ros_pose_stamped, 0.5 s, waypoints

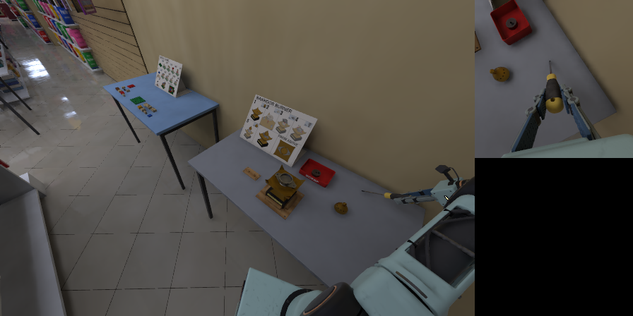R 592 -390 110, 26 34 -91, 78 -62 -1, 31. Base. Camera -4 162 749, 66 23 -72, 34 -94 0
pose: {position: {x: 0.5916, y: -0.3905, z: 0.1097}, orientation: {x: -0.880, y: -0.422, z: -0.194, w: 0.097}}
gripper: {position: 0.0312}
base: {forward: 0.0000, left: 0.0000, turn_left: 0.000}

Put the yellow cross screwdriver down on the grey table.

pose: {position: {x: 0.5719, y: -0.4145, z: 0.0563}, orientation: {x: -0.880, y: -0.423, z: -0.192, w: 0.096}}
gripper: {position: 0.0277}
base: {forward: -0.0001, left: 0.0000, turn_left: 0.000}
